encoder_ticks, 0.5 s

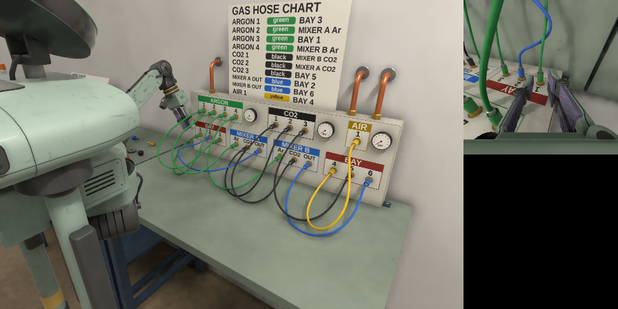R joints -61 98 63 51 -101 -105 1, 793 313 139, 22 -33 -92, 0 94 -34, 26. Torso joints 550. Base. Camera -30 -527 519, 73 55 -41, 60 -80 -1
1349,3163,2768,2624,895,854,2063,26,550,0,0,2048

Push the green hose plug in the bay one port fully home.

1351,3141,2772,2646,907,874,2053,26,550,0,0,2048
